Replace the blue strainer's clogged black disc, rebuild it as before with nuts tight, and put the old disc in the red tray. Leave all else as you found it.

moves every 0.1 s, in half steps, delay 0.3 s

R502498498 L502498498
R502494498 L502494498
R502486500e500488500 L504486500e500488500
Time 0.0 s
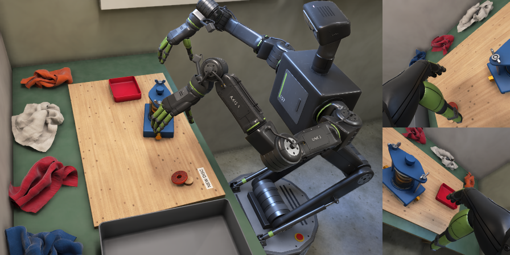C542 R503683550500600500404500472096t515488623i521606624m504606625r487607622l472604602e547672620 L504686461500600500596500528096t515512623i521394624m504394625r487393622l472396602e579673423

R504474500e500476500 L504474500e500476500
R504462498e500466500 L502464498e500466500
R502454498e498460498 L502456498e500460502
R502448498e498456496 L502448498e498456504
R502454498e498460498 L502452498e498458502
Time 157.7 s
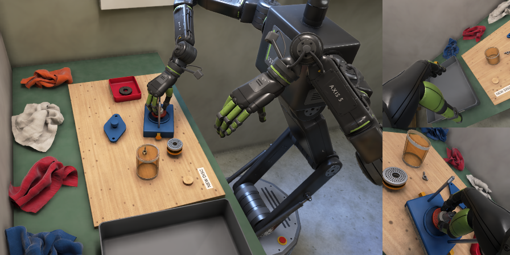C542 R490709505497600496422495437021t515529624i523564625m506566625r490543556l478542551e510636595 L543639413500600500594500534096t515512623i521394624m504394625r487393622l472396602e618633384

Rt500506499i500498499m500497499
Rt500501500i500501500m500501500
Rt500498500i500503500m500503500
Rt500496500i500505500m500504500
Rt501493500i500508500m500507500r500499502l500499501
Rm500505500r500498505l501497503
Rr500499504l501498505
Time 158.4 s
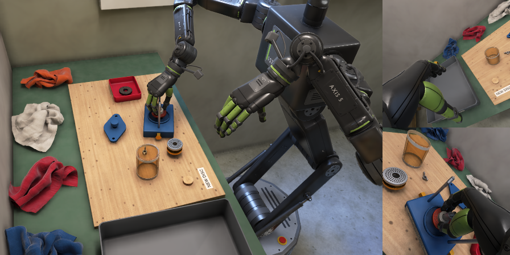C542 R490709505497600496422495437025t514527625i523566625m506568625r490543556l478542551e510636595 L543639413500600500594500534096t515512623i521394624m504394625r487393622l472396602e618633384

Rr500498506
Rr500499505l500500502
Rr500499504l500500502
hold
Rr500500502l500500502
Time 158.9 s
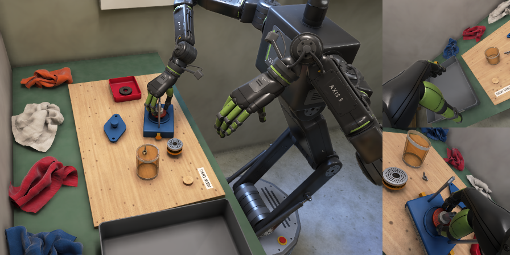C542 R490709505497600496422495437038t515520625i523573625m506573625r490541562l479539556e510636595 L543639413500600501594500534096t515512623i521394624m504394625r487393622l472396602e618633384

hold
R502492501t500488500i500512500m500512500l501500502
R502480501
R501458503
R501434503
R502414501e509450505
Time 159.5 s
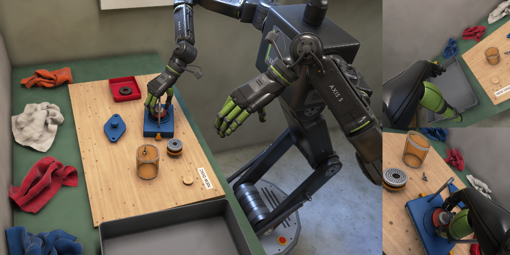C542 R490708505497600496422495437050t515515625i523579625m506579625r490540566l479539559e510636595 L543639413500600500594500534096t515512623i521394624m504394625r487393622l472396602e618633384

R503402499e511442504
R506408494
R511426483
R515454469
R520480456503502499500
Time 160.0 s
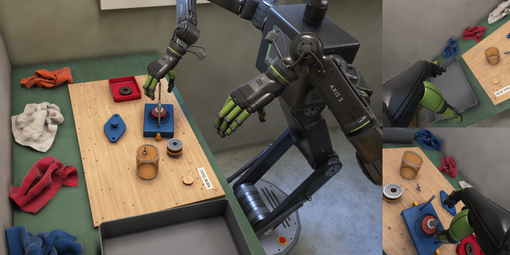C542 R491685504497600496422495437062t515508625i523585625m506585625r490540566l479539559e512623597 L543639413500600500594500534096t515512623i521394624m504394625r487393622l472396602e618633384

R524494445
R529498438e484486428
R528506442e487490431
R525518449
R527536450500500500500
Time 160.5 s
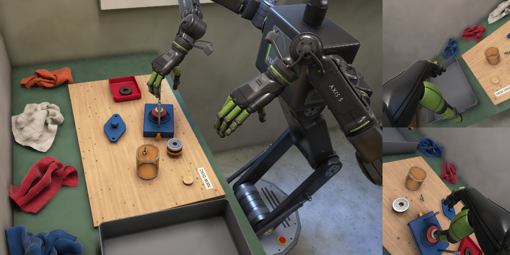C542 R496679492498600497422496438062t515508625i523585625m506585625r490540566l479539559e510619587 L543639413500600500594500534096t515512623i521394624m504394625r487393622l472396602e618633384

R529552443
R527566444500502500500
R523572455e495538432
R516570468500500500500
R513570477
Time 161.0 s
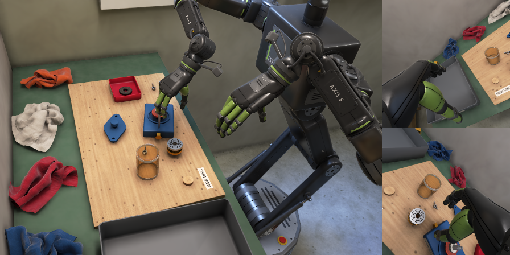C542 R503689476498600498422497438062t515508625i523585625m506585625r490540566l479539559e506621568 L543639413500600500594500534096t515512623i521394624m504394625r487393622l472396602e618633384

R509562486
R506544496
R504522501
R501508503
hold
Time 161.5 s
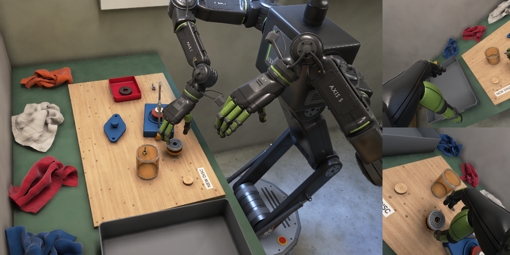C542 R506707468498600498421497438062t515508625i523585625m506585625r490540566l479539559e505633554 L543639413500600501594500534096t515512623i521394624m504394625r487393622l472396602e618633384

hold
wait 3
R501496504
hold
hold
hold
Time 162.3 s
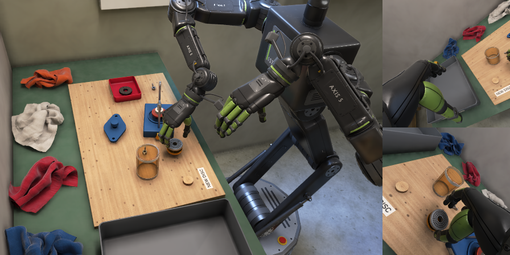C542 R506710468498600498421497438062t515508625i523585625m506585625r490540566l479539559e505635554 L543639413500600501594500534096t515512623i521394624m504394625r487393622l472396602e618633384

R501510503
R501524504e501510492
R501538503
R502542501
R503538503
R501520503
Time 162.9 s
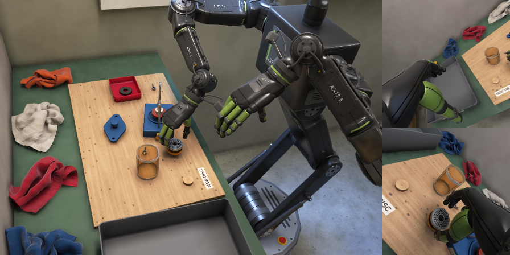C542 R506713469498600498421497439062t515508625i523585625m506585625r490540566l479539559e505638553 L543639413500600501594500534096t515512623i521394624m504394625r487393622l472396602e618633384

R501508503
hold
hold
hold
Rt500505500i500495500m500495500
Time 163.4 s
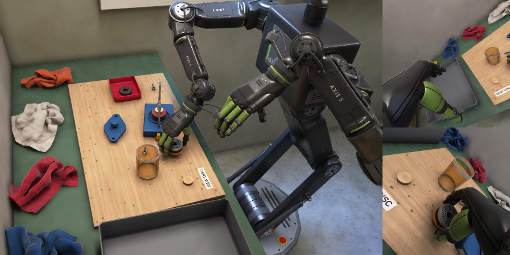C542 R506721469498600498421497438062t515508625i523585625m506585625r490540566l479539559e505642552 L543639413500600501594500534096t515512623i521394624m504394625r487393622l472396602e618633384

hold
Ri500495500m500495500
Rt500504500i500495500m500495500
Rt500504500i500495500m500495500
Rt500504500i500495500m500495500
Ri500499500m500499500
